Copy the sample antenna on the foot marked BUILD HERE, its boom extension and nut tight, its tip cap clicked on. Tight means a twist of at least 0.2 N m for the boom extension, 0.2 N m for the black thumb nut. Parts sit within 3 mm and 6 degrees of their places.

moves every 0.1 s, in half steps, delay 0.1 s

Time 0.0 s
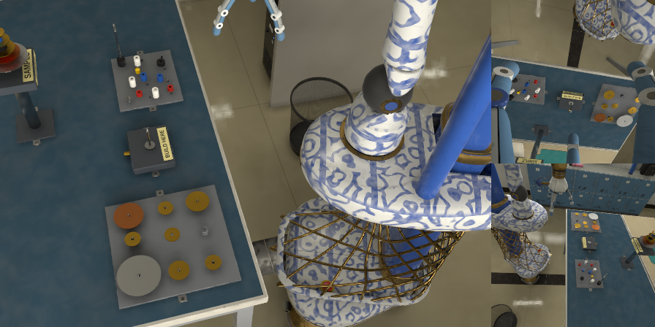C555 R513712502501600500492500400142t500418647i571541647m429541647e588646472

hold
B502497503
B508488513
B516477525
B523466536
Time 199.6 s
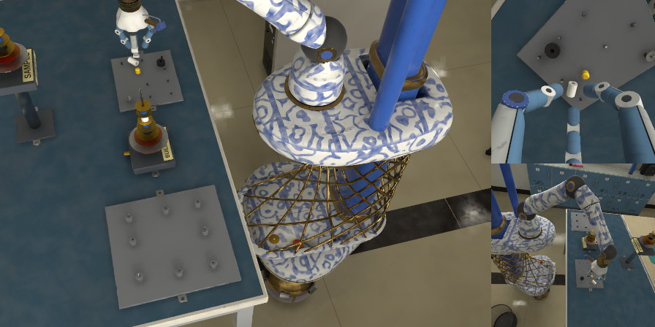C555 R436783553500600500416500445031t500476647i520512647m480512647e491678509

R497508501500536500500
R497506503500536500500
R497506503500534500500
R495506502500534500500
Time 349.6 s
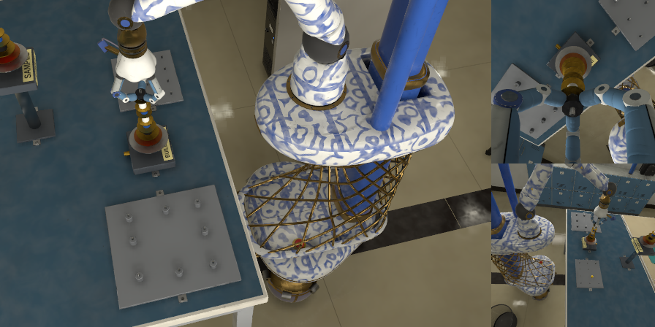C555 R450749477500600500590500543020t500482632i516508633m485509632e527658479

R500500500t500498500i501501500m498500500
R500500500t500497500i501501499m497500500
Rt500497500i502502499m496501499
Ri502502499
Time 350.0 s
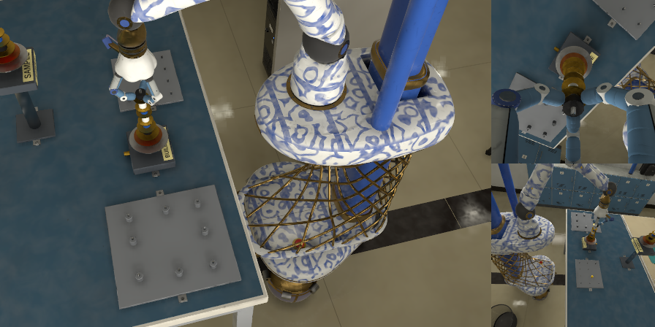C555 R450749476500600500594500533024t500480632i518509633m483510633e527658478

R500500500500492500500t500499500
R500500500500454500500t500499500i501501500m499501500
R500500500500412500500m500501501
R501500503502392501500
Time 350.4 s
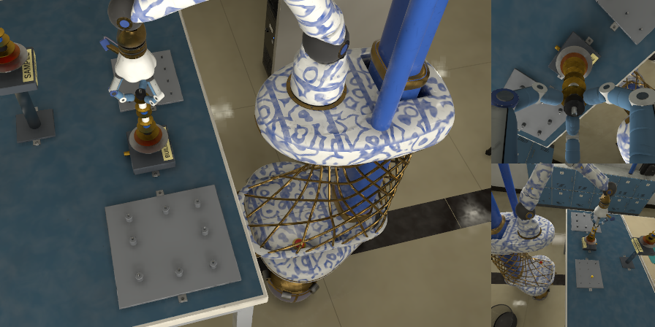C555 R450749476500600500588500547030t500478632i520511632m480511632e526658479

R501500503502390501500
R500498500500390500500
R500498500500390500500
R499500502500390500500
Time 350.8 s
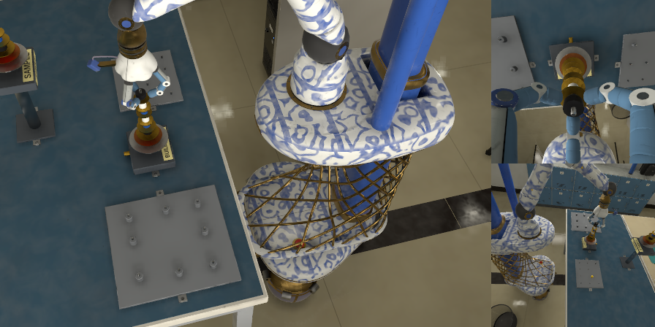C555 R450749476500600500536500593030t500477632i520511632m480512633e526656484

R499500502500390500500
R500500500500388500500
R500500500500388500500
R500498500500390500500
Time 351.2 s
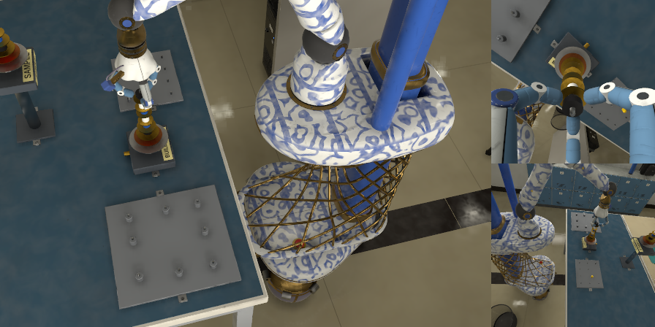C555 R450749476500600500455500589030t500477632i520511632m480512633e525656488

R500498500500390500500
R500500500500390500500
R500500500500388500500
R499500502502390501500
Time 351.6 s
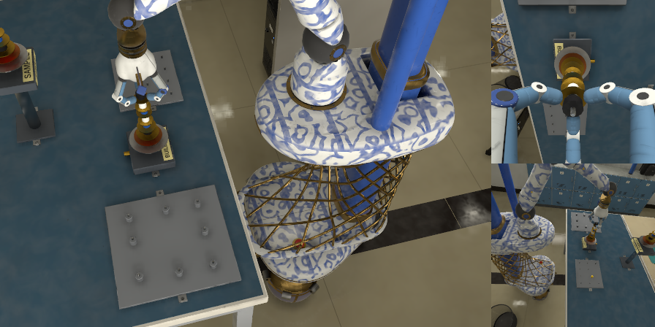C555 R450749476500600500401500516030t500477632i520511632m480512633e524655492

R502500501502390501500
R502500501500390500500
R500500500500388500500
R499500502500390500500
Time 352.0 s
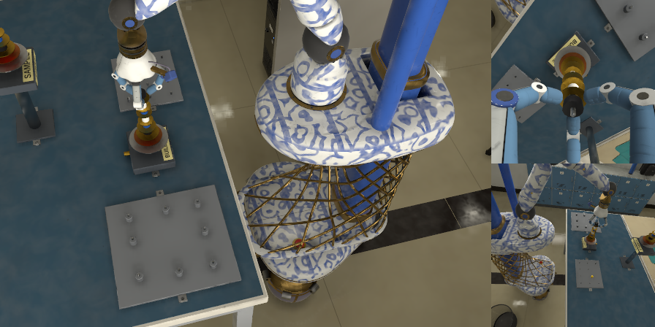C555 R450749476500600500416500445030t500477632i520511632m480512633e523655495

R500500500500390500500
R500500500502388501500
R500500500502390501500
R500500500500390500500e498502506
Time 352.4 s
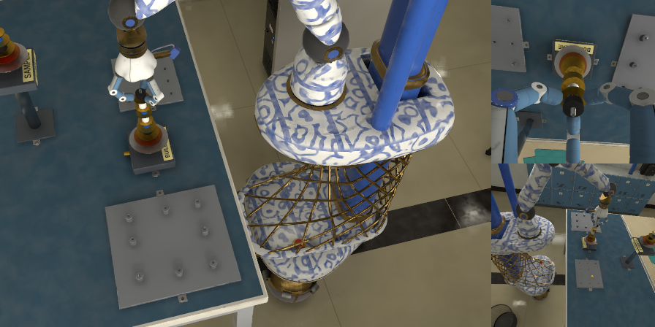C555 R450749476500600500495500400030t500477632i520511632m480512633e522655498

R500498500500390500500
R500498500500390500500
R500500500500390500500
R500500500500390500500
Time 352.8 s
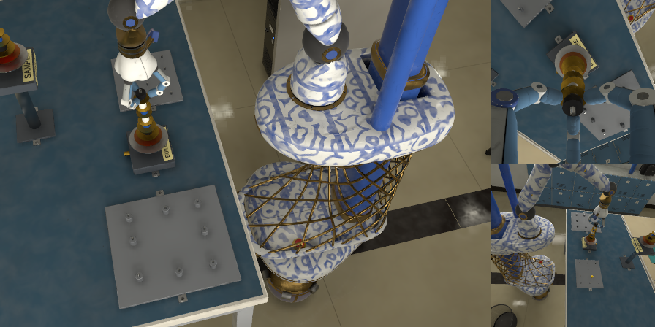C555 R450749476500600500571500429030t500477632i520511632m480512633e521655501

R502500501500394500500t500503501i498499501m502498500
R501500503501420503500t500505501i496498501m504497500
R500498500499450502500i496498500m504497500
R500498500500476500500t500504500i495497500m505498500
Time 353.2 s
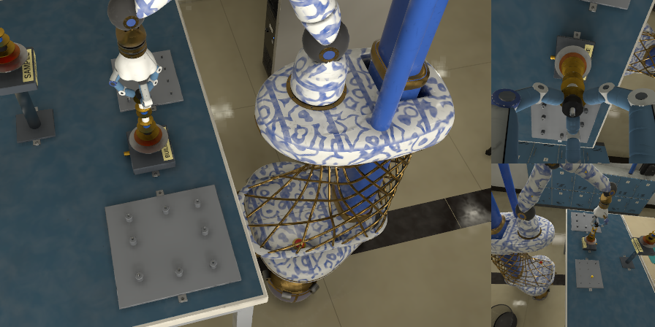C555 R450749476500600500600500495026t500480633i519511633m482510633e520655503

Rt500499500i495497500m500501500
Rt500498499i498499500m500501499
Rt500502498i497499497m504498497
R500500500500508500500t500504498i496498497m506497497
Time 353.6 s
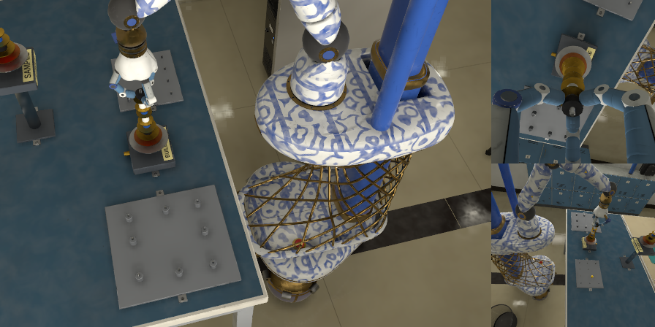C555 R450749476500600500600500506022t500480633i515509634m483510633e520655504

R500500500500546500500
R500498500500588500500t500504498i495498497m506497497
R500498500500608500500i494497497m506496497
R500498500500610500500t500505498i493497496m507495496
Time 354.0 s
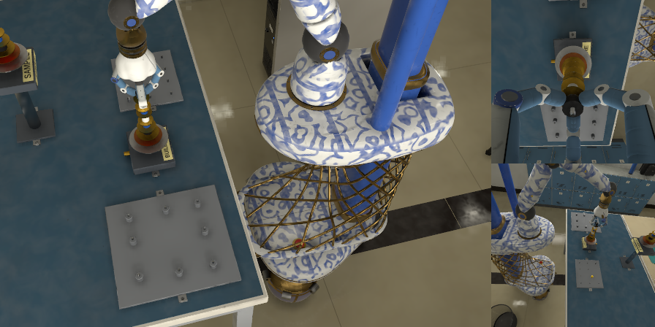C555 R450749476500600500593500462020t500482632i515508632m484510632e521655503

R500498500500610500500t500505497i492497495m508495495
R500500500498612499500t500506496i491496494m509494494
R500498500498610499500
R500498500500610500500
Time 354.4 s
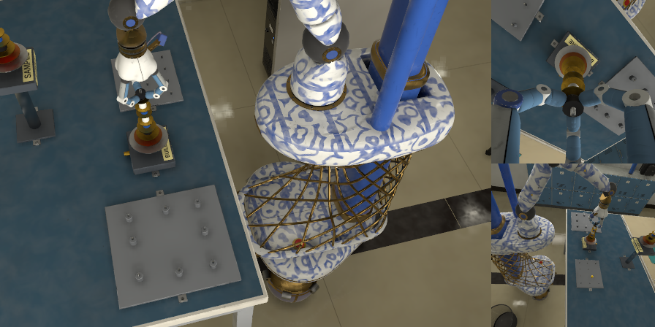C555 R450749476500600500534500406019t500482632i515508632m485509632e522655500

R500498500500612500500
R500498500500612500500
R500498500498610499500
R500498500498610499500
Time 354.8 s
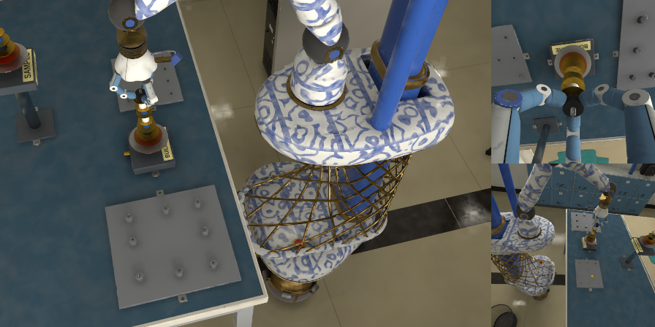C555 R450749476500600500453500412019t500482632i515508632m485509632e523655497

R500498500500610500500
R500498500500610500500
R500498500498610499500
R500498500498612499500
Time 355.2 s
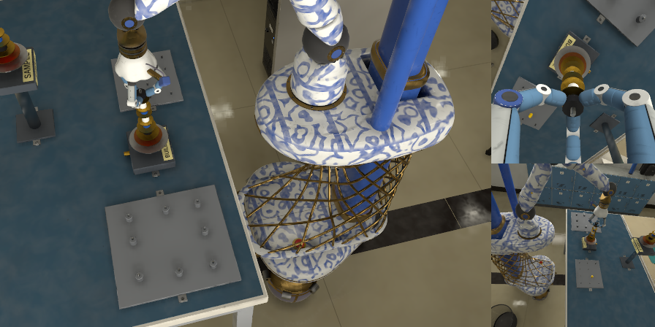C555 R450749476500600500403500475019t500482632i515508632m485509632e523655494

R500498500500612500500
R500498500500610500500
R500498500500610500500e505502478
R500498500498610499500
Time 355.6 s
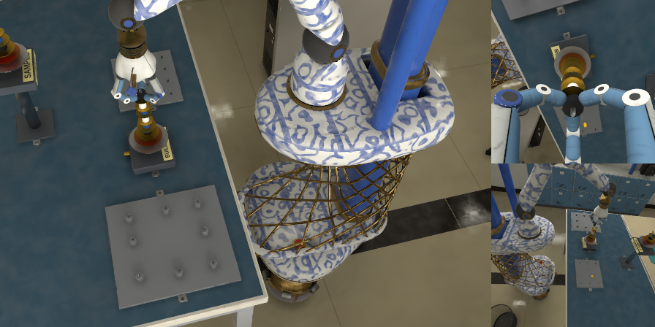C555 R450749476500600500417500556019t500482632i515508632m485509632e524655491

R500498500498610499500
R500498500500612500500
R500498500500612500500
R500498500500610500500
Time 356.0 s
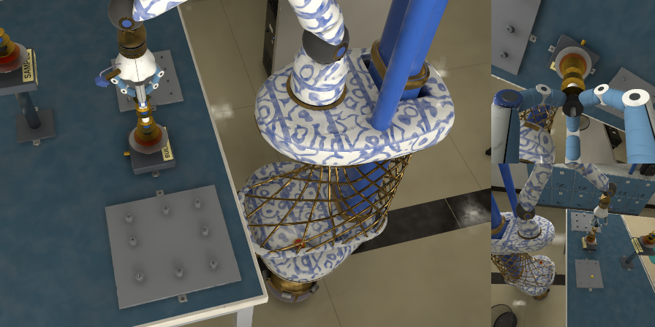C555 R450749476500600500476500597019t500482632i515508632m485509632e525656487

R500498500500610500500
R500498500500610500500
R500498500500610500500
R500498500500606500500t500504498i493498496m507496496
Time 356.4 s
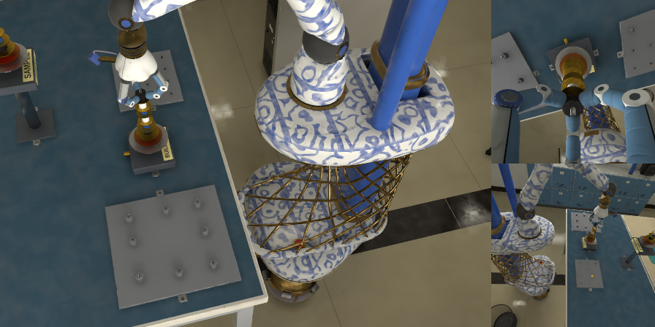C555 R450749476500600500556500583019t500482632i515508632m485509632e526657483

R500498500500580500500t500501499i497499499m503499499
R500498500500550500500t500499500i501500500m499500500
R500498500500524500500t500499500m499500500
Rt500498499i501501499m498500499
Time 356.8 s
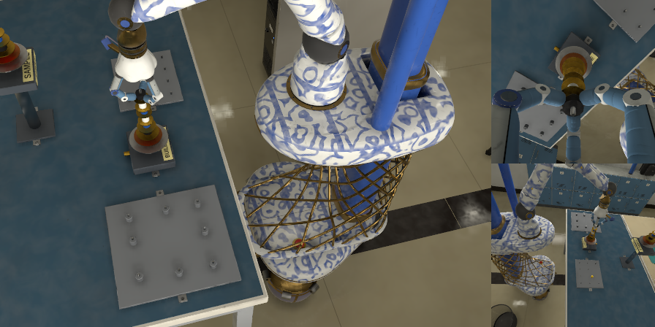C555 R450749476500600500594500535022t500481632i517508633m484510633e527658479

Rt500498499i501502499m498501499
Rt500496500i503502500m497502500
Rt500498500
R500500500500492500500i502502500m498501500
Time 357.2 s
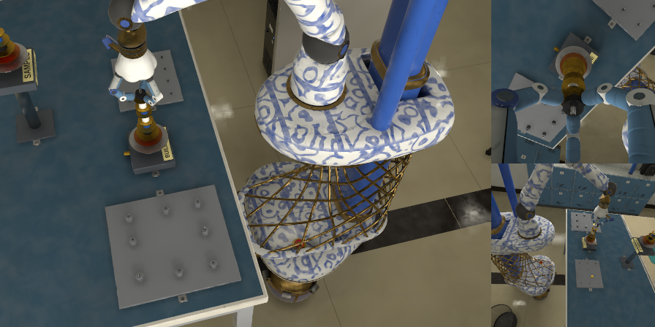C555 R450749476500600500594500534027t500478632i519510632m482511632e527658479

R500500500500454500500
R499500502500412500500t500499501
R499500502500394500500m499500500
R500500500500390500500
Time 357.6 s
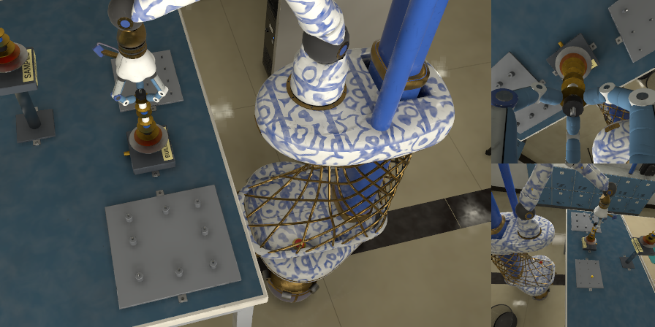C555 R450749476500600500570500571030t500477632i520512632m480511632e526657481

R501498498500388500500
R500498500500390500500
R500500500500390500500
R502500501500390500500
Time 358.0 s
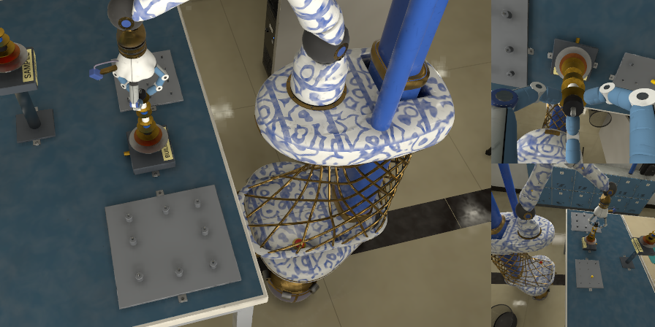C555 R450749476500600500494500600031t500476633i520512632m480511632e525656486

R502500501500390500500
R500500500500390500500
R499500502500390500500
R500500500500390500500
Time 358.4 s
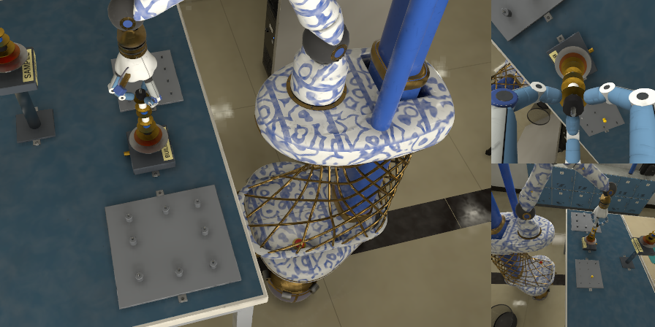C555 R450749476500600500422500563031t500476633i520512632m480511632e524656490

R500498500500390500500
R500498500500390500500
R500500500500390500500e499500508
R500500500500390500500
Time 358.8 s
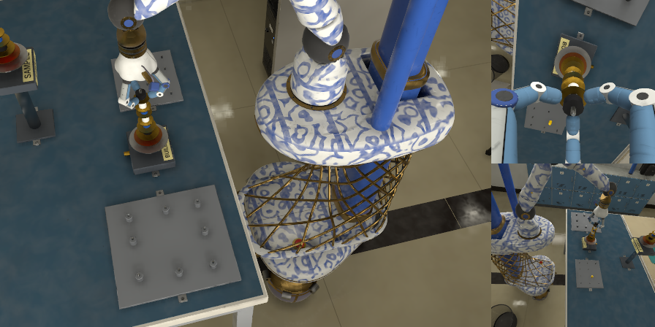C555 R450749476500600500401500484031t500476633i520512632m480511632e523655493

R500500500500390500500
R500500500500390500500
R500500500500390500500
R500500500500388500500
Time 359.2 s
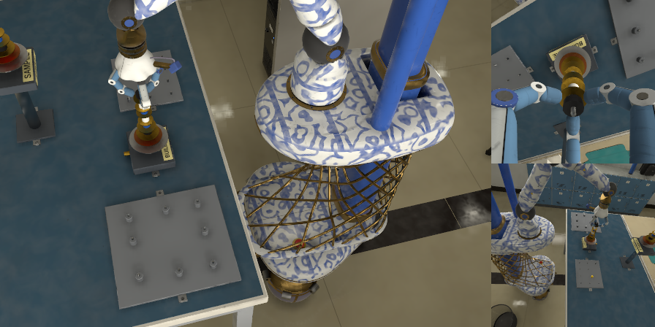C555 R450749476500600500445500416031t500476633i520512632m480511632e523655496

R500500500500388500500
R500500500502388501500
R500500500499390502500
R502500501500390500500
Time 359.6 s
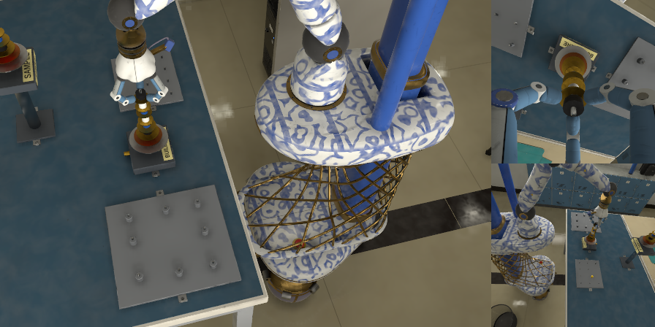C555 R450749476500600500527500404031t500476633i520512632m480511632e522655499

R502500501500390500500
R500500500500388500500
R500500500500390500500
R500498500499394502500t500503500i498499500m502499500
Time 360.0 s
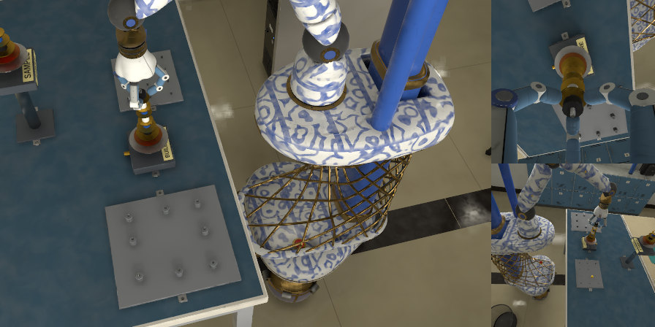C555 R450749476501600500589500455031t500476633i520512632m480511632e521655502

R500498500499422502500t500506500i496498500m504498500
R500498500502452501500
R500500500500476500500t500504500i496498500m504498500
R500500500t500499500i496497500m504498500
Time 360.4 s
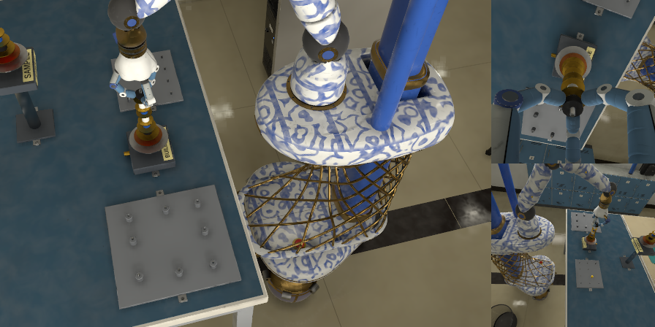C555 R450749476500600500600500505023t500481633i517510632m483510632e520655504

Rt500499500i500499500m501500500
Rt500505496i493496495m507496495
R500500500500508500500t500511492i487492489m514492489
R500500500500548500500t500514490i482490485m518490485
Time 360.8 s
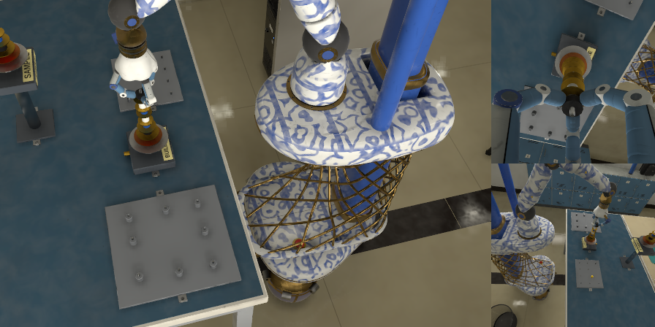C555 R450749476500600500600500506019t500482632i515509632m485509632e520655505

R500498500500588500500t500513492i483490487m517490487
R500496500500606500500t500512493i483491488
R500496500500612500500
R500498500500612500500
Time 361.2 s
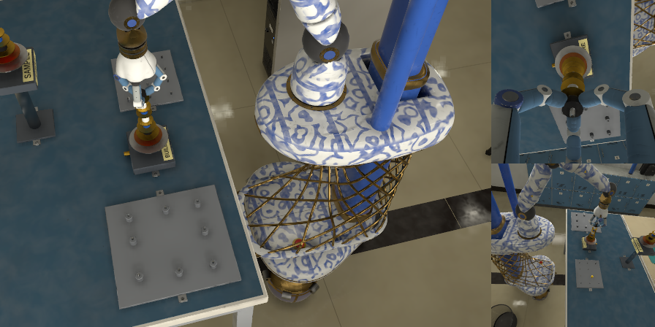C555 R450749476500600500583500444017t500483631i515508631m486509631e521655503

R499498502500610500500m515489487
R499498502498610499500
R499498502498610499500
R499498502501612498500e505500478
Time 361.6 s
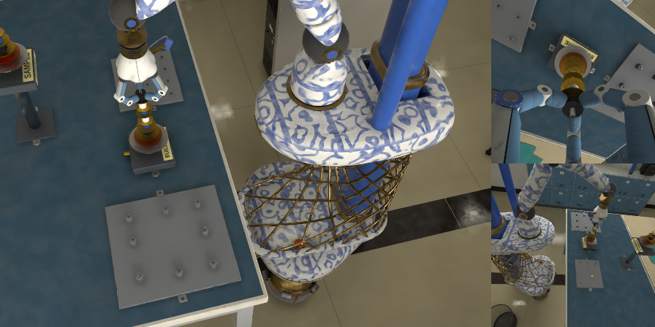C555 R450749476500600500514500401017t500483631i515508631m486509631e522655500

R499498502501612498500
R499498502498610499500
R499498502498610499500
R499498502500610500500
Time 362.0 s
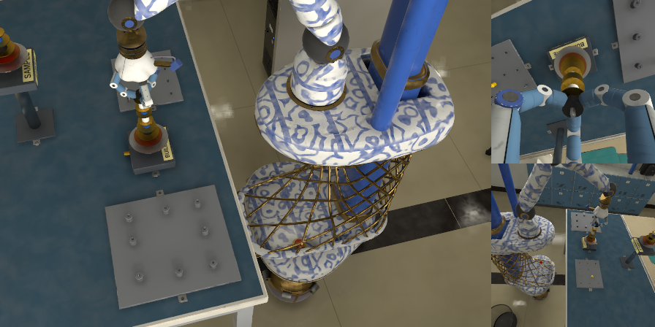C555 R450749476500600500444500417017t500483631i515508631m486509631e523655496

R499498502500610500500
R501498503500612500500
R501498503500612500500
R502498501500610500500
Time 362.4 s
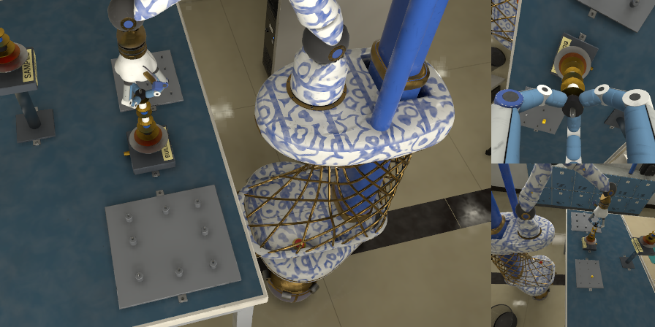C555 R450749476500600500401500486017t500483631i515508631m486509631e523655493

R502498501498610499500i483491487m515488488
R500498500498612499500
R501498503500612500500
R502498501500610500500
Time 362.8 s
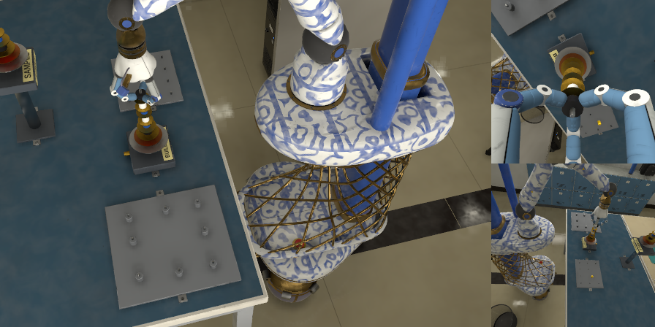C555 R450749476501600500430501572017t500483631i514508631m486509631e524656490

R502498501500610500500
R500498500500612500500
R500498500500612500500
R500498500500610500500
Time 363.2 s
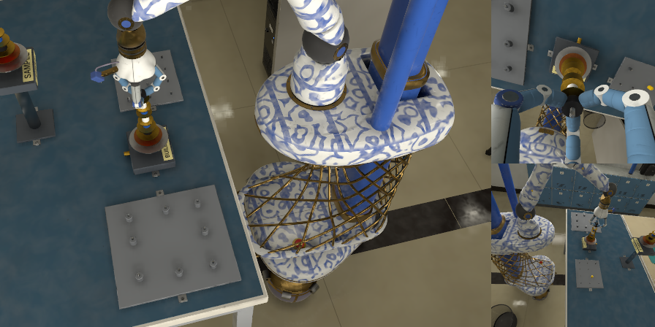C555 R450749477501600500507500600017t500483631i514508631m486509631e525656486

R501498498500610500500
R501498498500610500500m515488487e508506471
R501498498500606500500t500509495i487493491m512490491
R501498498500580500500t500503498i495497497m505497497
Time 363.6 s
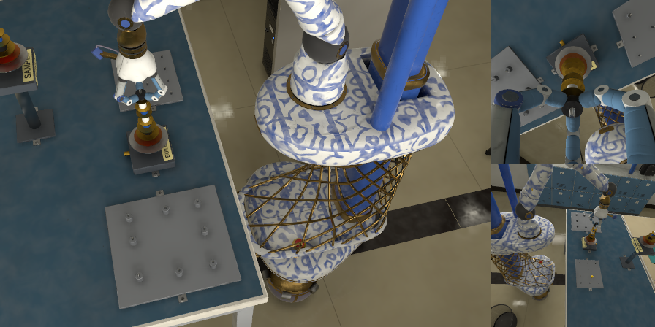C555 R450750477500600500578500562017t500483631i514508631m485508631e526657481

R500498500500550500500t500499500i500500501m500500501
R498498499500524500500i501500500m499500500
Rt500499499i501501499m499500499
Rt500498499i501501499m498500499
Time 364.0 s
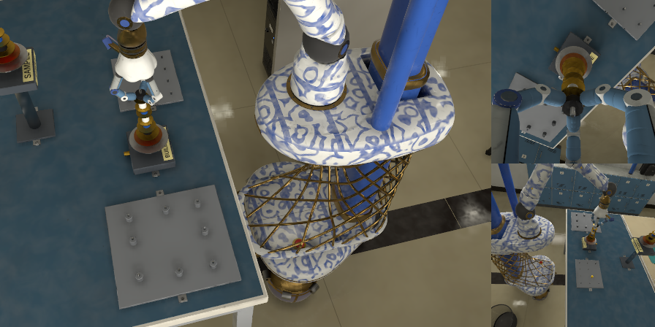C555 R450749477500600500594500533021t500481632i516509633m484510633e526658478

Rt500496499i502502499m497501499
Rt500497500i502502499m497501499
R502500501500492500500
R502500501502454501500t500499501i501501501m499501501
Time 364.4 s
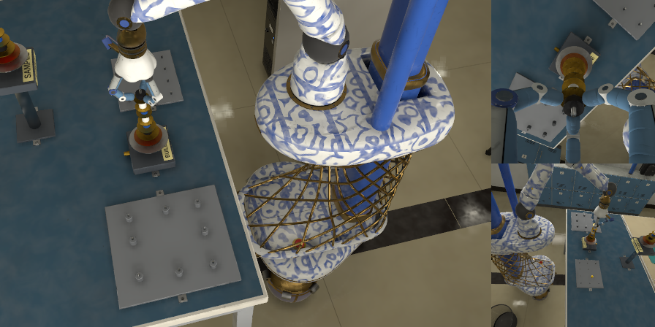C555 R450749476500600500594500534027t500478631i518511631m481511631e526658478

R500500500502412501500i501500501
R499500502500394500500i501500501m499500501
R499500502500390500500
R500498500500390500500
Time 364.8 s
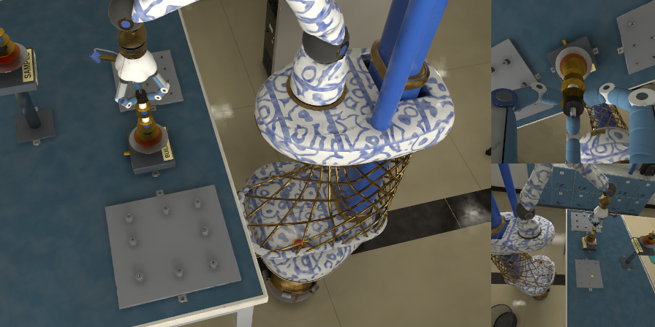C555 R450749476500600500555500584030t500477632i520511632m480511632e526657482

R500498500500390500500
R499500502502390501500
R502500501502390501500
R502500501500390500500
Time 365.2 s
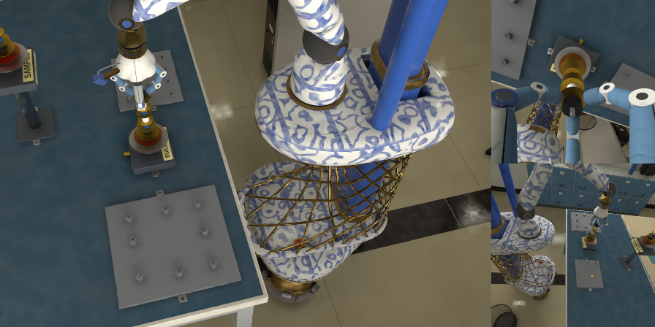C555 R450749477500600500474500597030t500477632i520511632m480511632e525656486

R500500500500392500500
R500500500500390500500
R500498500500390500500
R499498502500390500500
